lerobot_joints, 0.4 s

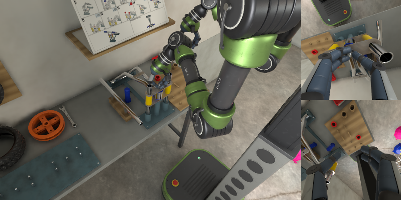R joints -6 -3 122 30 -92 137, 455 -127 304, 0 0 -100, -54 -84 0, 48, tips 0 -33 145, 12 32 146, -12 32 146. L joints -30 -8 115 -42 -104 -98, 397 122 230, 1 0 -100, 45 89 0, 2, tips 0 11 144, 12 -7 145, -12 -9 145. Torso joints 833. Base. Camera -62 656 960, 44 -46 -77, -69 -72 4
{"right_j1.pos": -6.0, "right_j2.pos": -2.6, "right_j3.pos": 122.3, "right_j4.pos": 30.0, "right_j5.pos": -91.8, "right_j6.pos": 137.1, "right_grip.pos": 38, "right_thumb_x.pos": 0.0, "right_thumb_y.pos": -33.4, "right_thumb_z.pos": 145.2, "right_index_x.pos": 11.5, "right_index_y.pos": 31.9, "right_index_z.pos": 146.5, "right_middle_x.pos": -11.5, "right_middle_y.pos": 32.2, "right_middle_z.pos": 146.2, "left_j1.pos": -29.9, "left_j2.pos": -7.9, "left_j3.pos": 114.7, "left_j4.pos": -41.7, "left_j5.pos": -104.3, "left_j6.pos": -98.4, "left_grip.pos": 2, "left_thumb_x.pos": 0.0, "left_thumb_y.pos": 11.0, "left_thumb_z.pos": 143.9, "left_index_x.pos": 11.5, "left_index_y.pos": -7.4, "left_index_z.pos": 145.0, "left_middle_x.pos": -11.5, "left_middle_y.pos": -9.0, "left_middle_z.pos": 145.1, "t1.pos": 833.1, "forward.pos": 0.0, "left.pos": 0.0, "turn_left.pos": 0.0}

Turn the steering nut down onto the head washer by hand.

{"right_j1.pos": -6.0, "right_j2.pos": -2.6, "right_j3.pos": 122.3, "right_j4.pos": 30.0, "right_j5.pos": -91.8, "right_j6.pos": 137.1, "right_grip.pos": 38, "right_thumb_x.pos": 0.0, "right_thumb_y.pos": -33.6, "right_thumb_z.pos": 145.3, "right_index_x.pos": 11.5, "right_index_y.pos": 32.0, "right_index_z.pos": 146.4, "right_middle_x.pos": -11.5, "right_middle_y.pos": 32.1, "right_middle_z.pos": 146.3, "left_j1.pos": -27.6, "left_j2.pos": -13.9, "left_j3.pos": 120.1, "left_j4.pos": -32.4, "left_j5.pos": -82.1, "left_j6.pos": -126.4, "left_grip.pos": 0, "left_thumb_x.pos": 0.0, "left_thumb_y.pos": 8.3, "left_thumb_z.pos": 142.7, "left_index_x.pos": 11.5, "left_index_y.pos": -4.8, "left_index_z.pos": 144.2, "left_middle_x.pos": -11.5, "left_middle_y.pos": -6.1, "left_middle_z.pos": 144.1, "t1.pos": 833.1, "forward.pos": 0.1, "left.pos": -0.3, "turn_left.pos": 0.0}
